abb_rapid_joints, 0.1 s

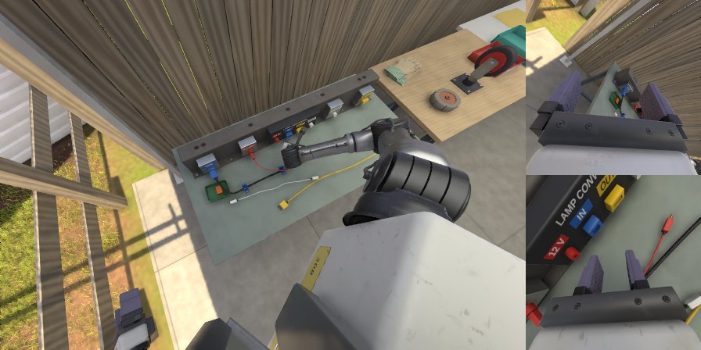R joints -13 57 -30 112 -2 -89 -60, 303 -493 98, 21 -68 -70, -96 -28 -1, 38. L joints -17 6 18 131 -123 52 4, 412 276 280, 88 -41 -24, -14 -70 70, 94. Torso joints 575. Base. Head -57 69. Camera 190 -47 838, 20 -30 -93, -84 -54 0
T_ROB_R: MoveAbsJ [-12.5,57.1,-30.1,112.5,-2.3,-89.5,-60.2], vmax, fine, tool0;
T_ROB_R: g_MoveTo 37.7;
T_ROB_L: MoveAbsJ [-17.1,5.7,18.3,130.6,-122.7,52.5,4.3], vmax, fine, tool0;
T_ROB_L: g_MoveTo 94.0;
Set_torso [574.9];
Set_base [0.0,0.0,0.0];
Set_head [-57.2,68.7];

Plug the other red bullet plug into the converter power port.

T_ROB_R: MoveAbsJ [-16.8,58.7,-25.8,111.0,1.9,-91.4,-54.4], vmax, fine, tool0;
T_ROB_L: MoveAbsJ [-17.1,5.7,18.3,130.6,-122.8,52.4,4.3], vmax, fine, tool0;
Set_base [-0.1,-0.2,0.0];
Set_head [-57.1,68.7];
